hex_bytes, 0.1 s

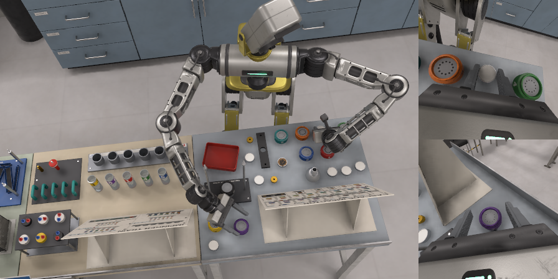R -11 1566 496, 73 58 -35, -43 0 -90, 74. L 342 1601 906, -6 71 70, 100 0 8, 39. Base. Camera 1625, -7 88 48, 100 8 0

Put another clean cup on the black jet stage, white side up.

800800800800800800545800800800800800800FD4800800800
